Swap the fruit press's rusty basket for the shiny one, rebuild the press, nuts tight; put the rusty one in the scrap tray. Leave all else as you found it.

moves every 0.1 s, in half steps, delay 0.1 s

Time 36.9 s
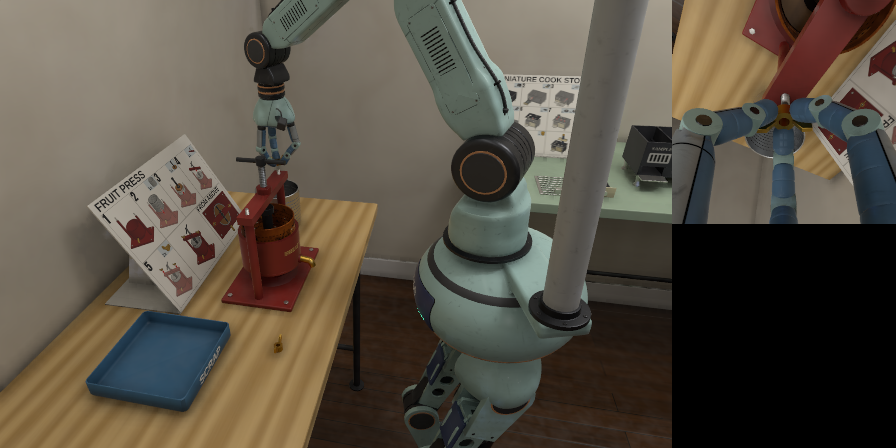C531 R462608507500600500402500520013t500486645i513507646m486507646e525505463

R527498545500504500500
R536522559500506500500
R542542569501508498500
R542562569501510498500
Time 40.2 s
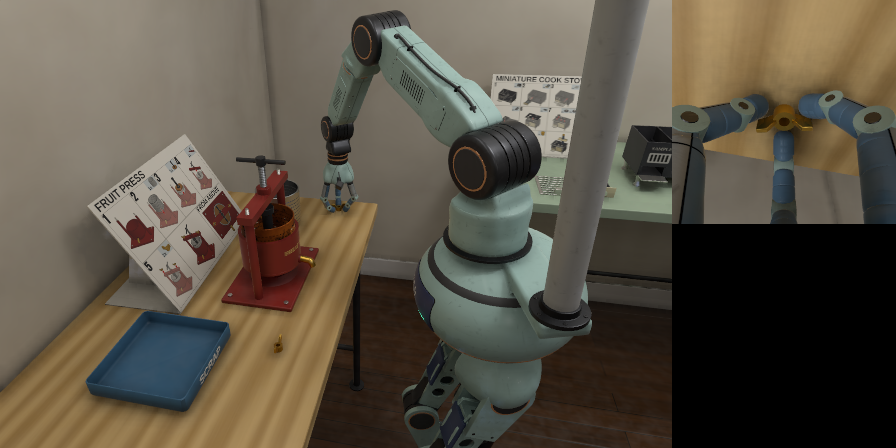C531 R497674563500600500411500546030t500477646i520511646m480511646e522546512

R497456496t500502499i497498499m503498499
R495436488500494500500t500513495i484490493m516491493
R489428478500488500500t500517493i479487489m521488489
R479424461500484500500t500507497i490494495m510494495
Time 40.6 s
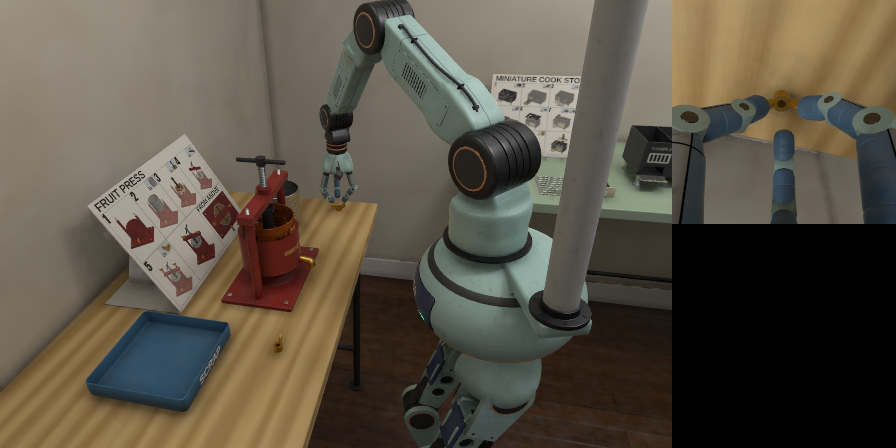C531 R496663561500600500410500543017t500482644i514508643m487508643e523539509

R473424446500482500500t500489503i510506504m490506504
R470422440498482499500t500478506i522514508m477513508
R468424439498482499500t500481504i521513506m479513506
R468426439498482499500
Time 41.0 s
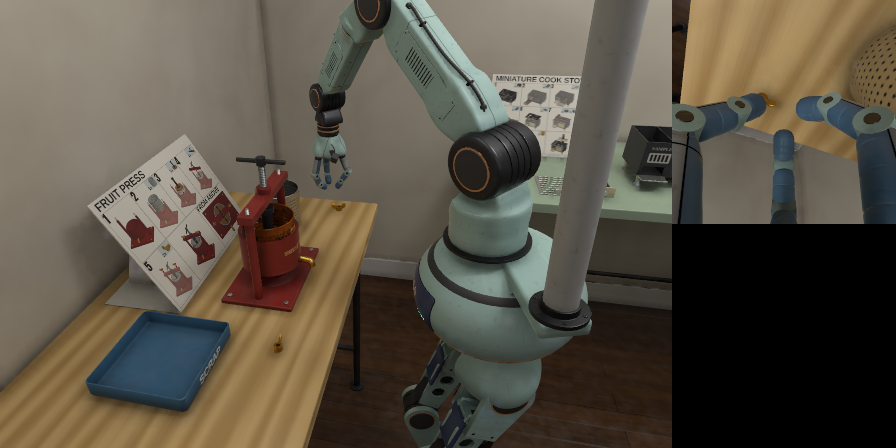C531 R489644547500600501404499529042t500469646i524514646m475514646e523522494

R469424437498482499500
R468424439500482500500m498501500
R468424439500480500500i501500500
R468424439498480499500
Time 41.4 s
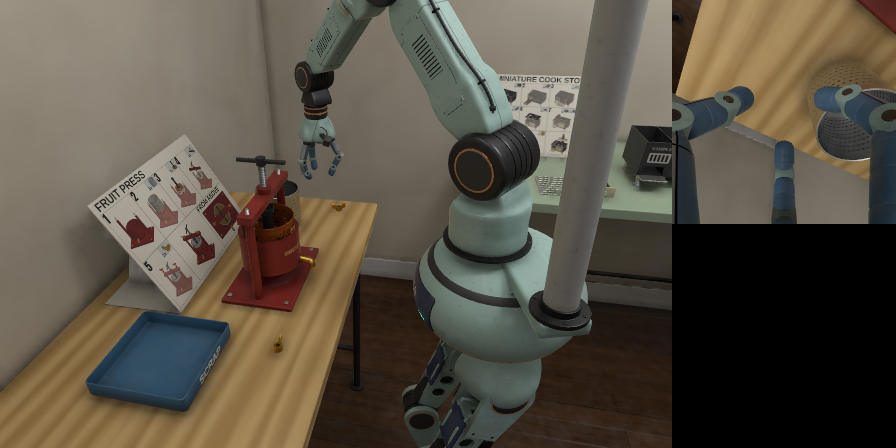C531 R483629535500600501401499517053t500465647i530518647m470518647e525514484

R468426439498482499500
R467428436498482499500
R466430433498482499500
R465432432497482501500
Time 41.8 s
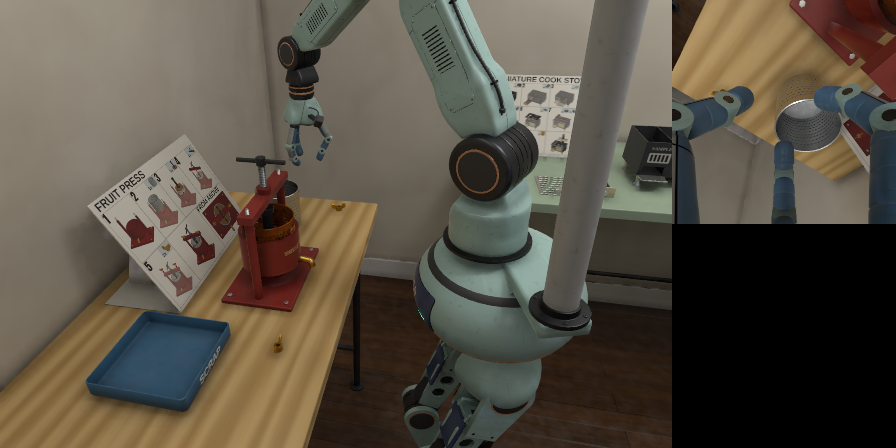C531 R476613521500600501400500502053t500465647i530517647m470517647e528505471

R463434431497480501500
R462434428498480499500
R464438429498482499500
R464444429498482499500
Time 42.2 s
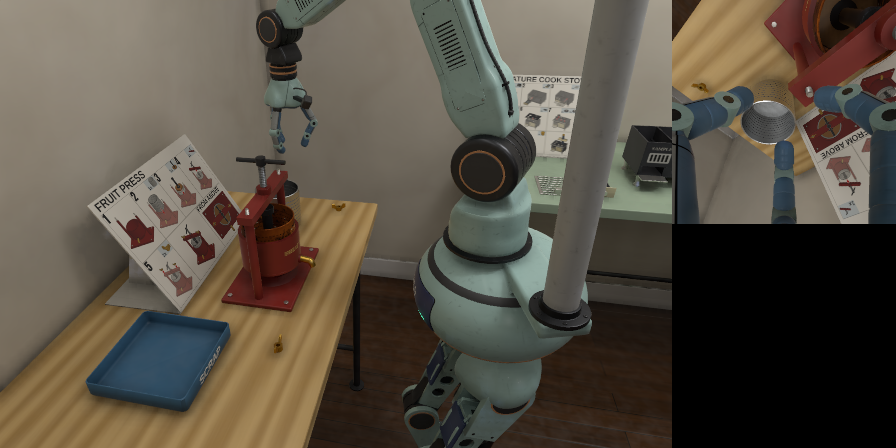C531 R467597503500600501401500486053t500465647i530517647m470517647e532500458

R466454430499484502500
R464472429499484502500
R463486427498484499500
R468496439498488499500
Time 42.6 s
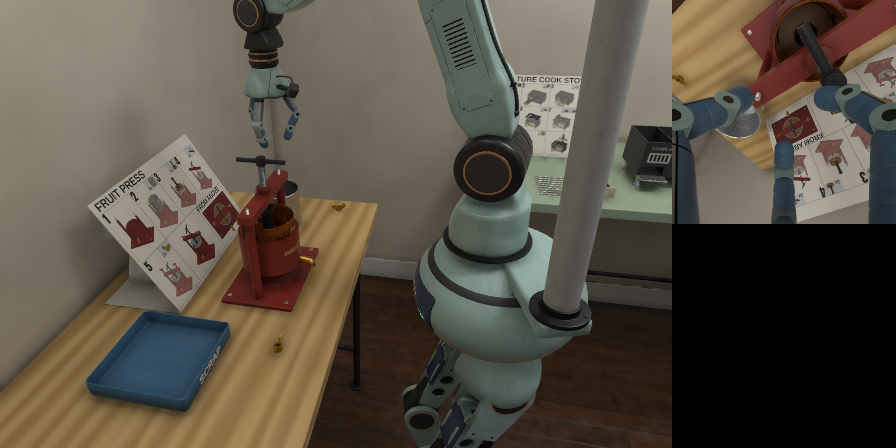C531 R459589487500600501404500474053t500465647i530517647m470517647e533499452

R476500457497492501500
R488500477
hold
R500500500500500500500
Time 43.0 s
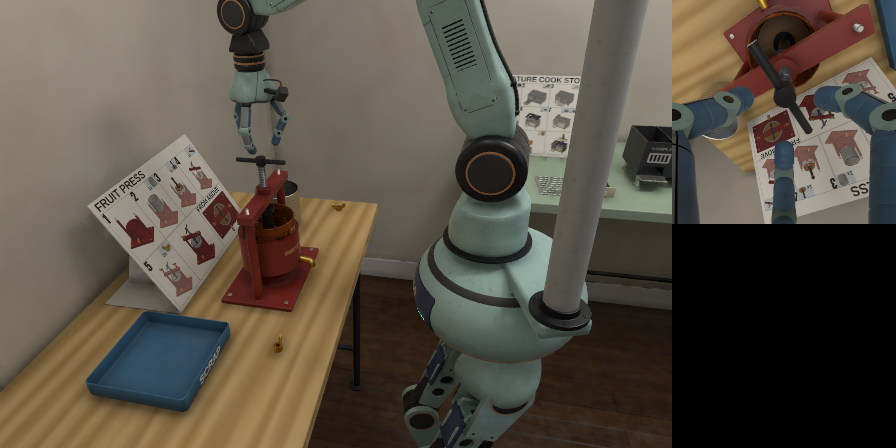C531 R456589481500600500405500470053t500465646i530517647m470517647e532499451

hold
hold
R503522499
R504546497
R502570497
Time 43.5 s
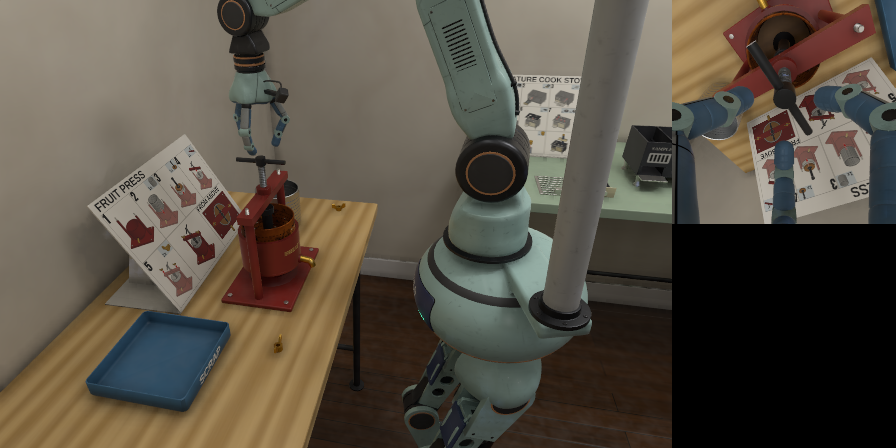C531 R456593481500600500405500470053t500465646i530517647m470517647e530499451

R499582497
R500580500
R500566500
R502548501
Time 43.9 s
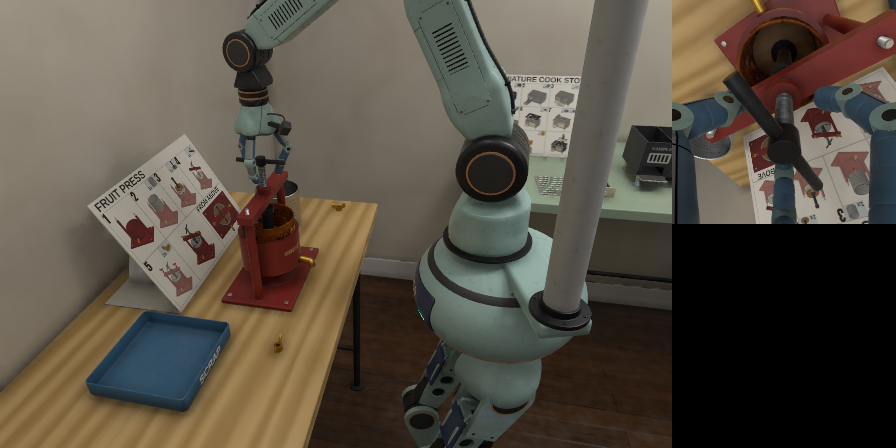C531 R456610481500600500405500470053t500465646i530517647m470517647e524503454

R500532500
R500518500
hold
hold
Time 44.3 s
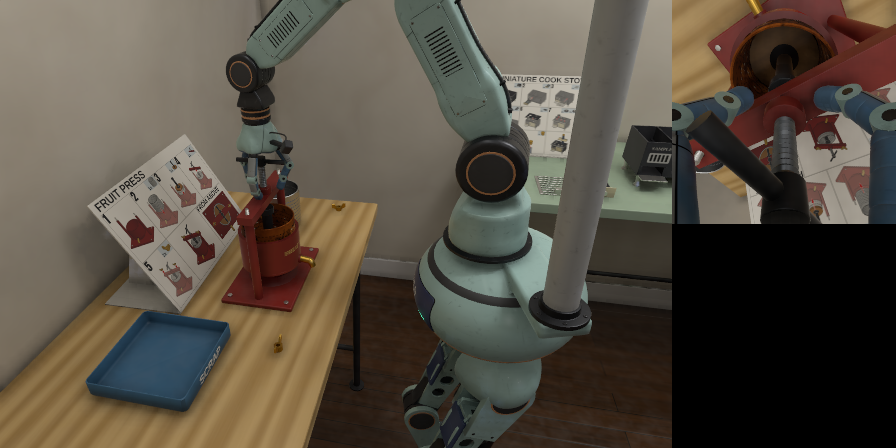C531 R456615481500600500405500470053t500465646i530517646m470517647e522504454

Rt500506500i495498500m505497500
Rt500512500i490494500m510494500
Rt500512500m510494500
Rt500510500i490494500m509494500
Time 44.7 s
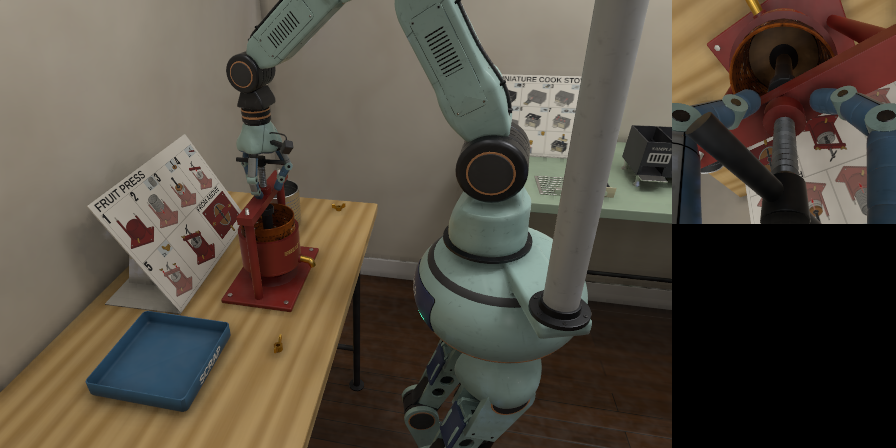C531 R456615481500600500405500470039t500473647i525514646m476514647e522504454

Rt500505500i496498500m505497500
Rt500499500i496498500m500500499
Rt500512495i486492493m516490492
Rt500523488i473484483m529483481
R500498500t500528484i469482477m535479475
R500482500t500530482i466481474m537477471
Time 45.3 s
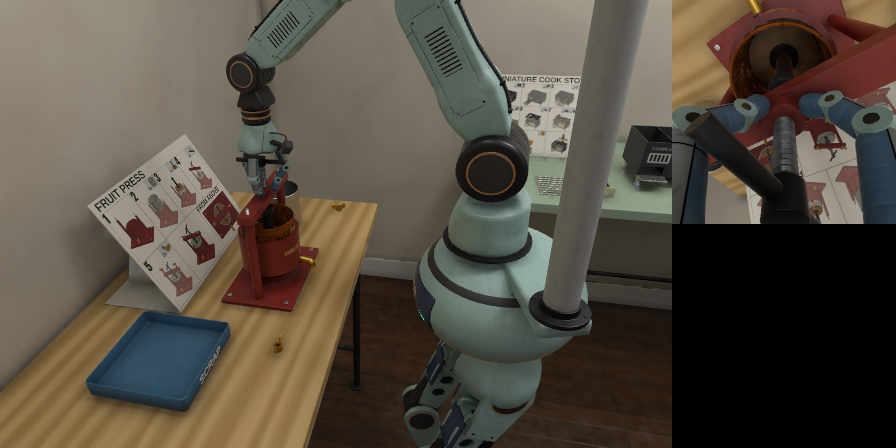C531 R456616481500600500405500470028t500480646i519510646m480513647e522504454

R500464500t500530481i465480472m538475468
R500446500m536476469
R502430497
R501434489
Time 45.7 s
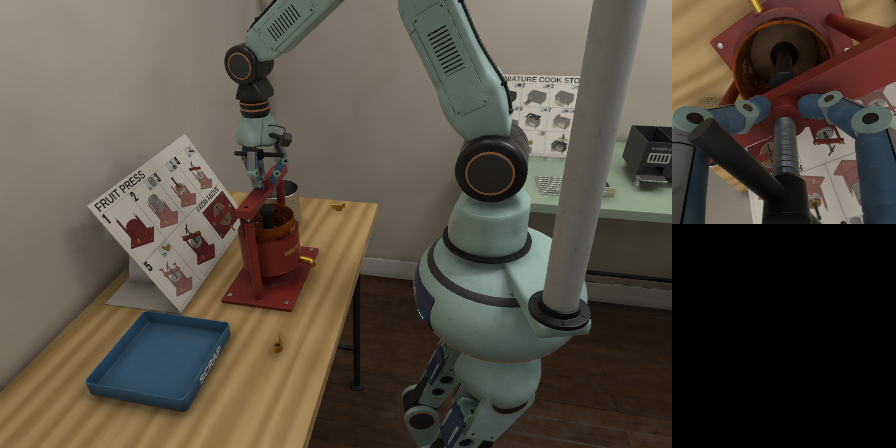C531 R456610481500600500405500470026t500480646i518510646m481512646e525502453

R499448477
R497468452
R493480430
R493490409
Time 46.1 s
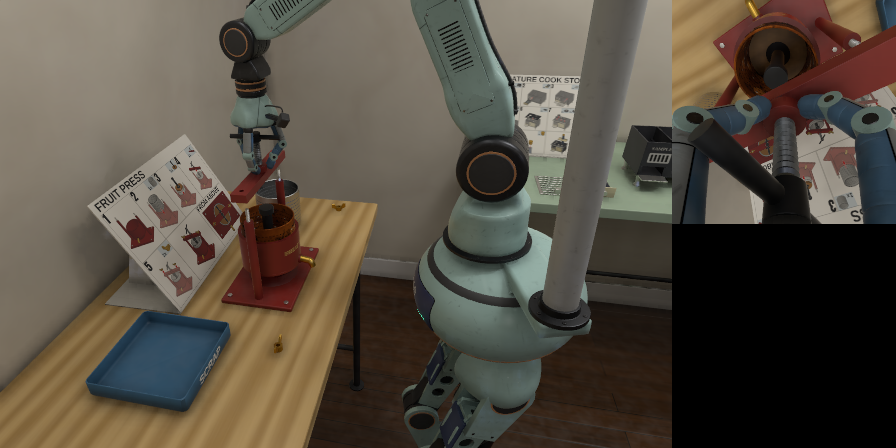C531 R456600473500600500405500470026t500480646i518510646m481512646e530499448

R494496396
R494500391
R492500390
R492502392
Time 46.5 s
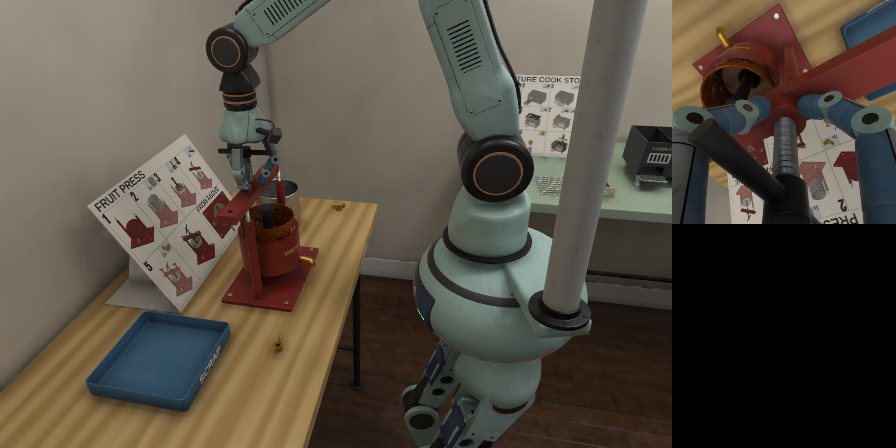C531 R454601451500600501405500470026t500480646i518510646m481512646e530499442

R492504395
R494510408
R496518425i464481472m536475470
R497536443
